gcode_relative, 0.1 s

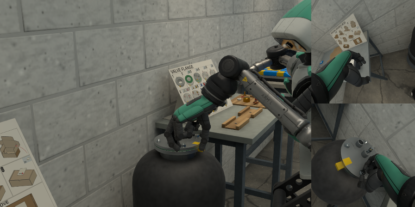R 470 -202 30, 0 0 -100, 94 34 0, 9, tips 17 29 107, 18 63 108, 7 43 74, -10 41 66, -21 39 59. L 339 399 231, 0 -1 -100, -99 -17 1, 44, tips 15 -17 125, 24 -76 125, 6 -77 125, -10 -40 66, -22 -39 60. Base. Camera 113 1223 567, 34 -90 -26, -94 -35 -3

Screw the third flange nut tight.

T1 G91 G1 X0.0 Y0.0 Z0.0 A0.0 B0.0 C0.0 S4.2
T1 M100 (thumb) 0.0 1.0 -0.2
T2 G91 G1 X0.0 Y0.0 Z0.0 A0.0 B0.0 C0.0 S44.1
